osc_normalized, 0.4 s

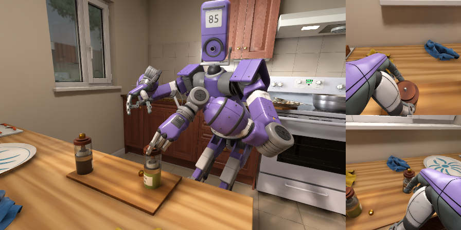R 513 -77 224, 10 49 -87, 98 -19 0, 53, tips 15 0 124, 15 93 126, 7 43 74, -10 40 66. L 584 137 147, 29 -46 -84, -84 -54 0, 34, tips 15 -13 124, 15 -78 125, 6 -45 63, -11 -43 56. Base. Camera 871 561 368, -64 -74 -21, -76 65 3

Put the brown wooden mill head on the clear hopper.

[0.000, 0.000, 0.000, 0.000, 0.000, 0.000, -0.10, 0.000, 0.000, 0.000, 0.000, 0.000, 0.000, 0.000, 0.000, 0.000, 0.000, 0.000, 0.000, 0.000, 0.000, -0.029, 0.000, 0.000, 0.000, 0.62, 0.000, 0.000, 0.000, 0.000, 0.000, 0.000, 0.000, 0.000, 0.000, 0.000, 0.000, 0.000, 0.000, 0.000, 0.000]
